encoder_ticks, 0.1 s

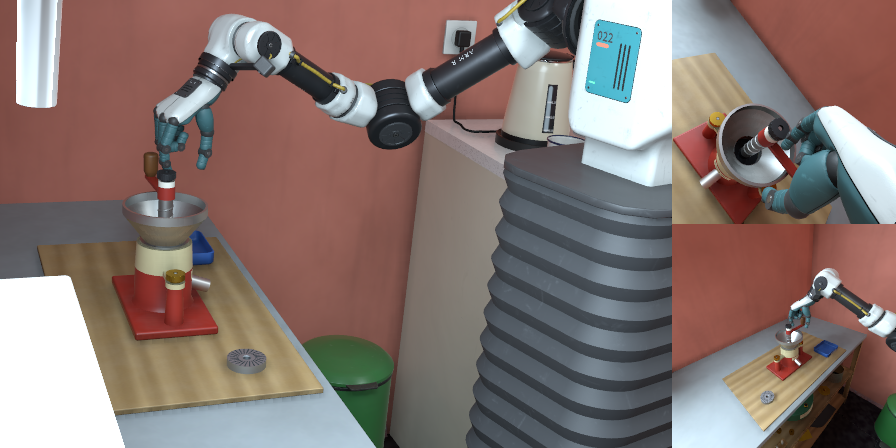R joints 29 39 92 44 -83 -6, 541 -437 243, 0 0 -100, 99 14 0, 32, tips 15 13 124, 15 77 125, 6 44 74, -10 41 66, -21 39 60. Torso joints 412. Base. Camera 1272 970 714, -56 -76 -33, -82 57 8
2375,2492,3096,2545,1100,1984,32,15,13,124,15,77,125,6,44,74,-10,41,66,-21,39,60,412,0,0,2048

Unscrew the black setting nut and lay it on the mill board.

2409,2456,3061,2502,1095,1970,33,15,13,124,15,80,125,6,44,74,-10,41,66,-21,39,60,412,0,0,2048
